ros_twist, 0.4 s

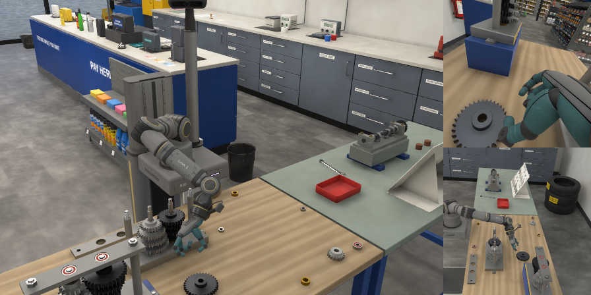R 573 -252 905, 51 -12 -85, -24 -97 0, 26, tips 14 13 90, 13 66 92, 6 36 62. Base. Camera 1465 -787 1733, -74 53 -41, 59 81 0

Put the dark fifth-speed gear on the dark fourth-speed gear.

twist: {linear: {x: 0.031, y: 0.011, z: -0.027}, angular: {x: 0.01, y: 0.00, z: -0.10}}
gripper: {position: 0.026}
thumb: {thumb_x: 0.000, thumb_y: 0.000, thumb_z: 0.000}
index: {index_x: 0.000, index_y: 0.000, index_z: 0.000}
middle: {middle_x: 0.000, middle_y: 0.000, middle_z: 0.000}
cmd_vel: {linear: {x: 0.000, y: 0.000}, angular: {z: 0.000}}
